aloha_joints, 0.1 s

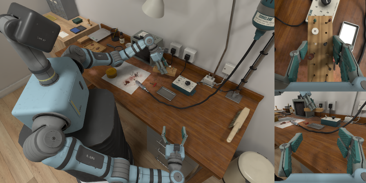R joints 37 9 43 94 -85 81, 509 -62 98, 19 98 -7, 98 -19 0, 85. L joints 39 36 75 50 -90 149, 539 380 124, 47 -25 -85, -45 -89 1, 57. Torso joints 309. Camera 335 -406 846, 0 64 -77, 100 -6 -5
[0.688, 0.633, 1.315, 0.870, -1.579, 2.594, 0.48, 0.647, 0.156, 0.747, 1.639, -1.489, 1.408, 0.71, 0.309]

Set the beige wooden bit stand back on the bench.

[0.689, 0.654, 1.154, 0.834, -1.442, 2.574, 0.40, 0.647, 0.156, 0.746, 1.639, -1.489, 1.407, 0.71, 0.309]
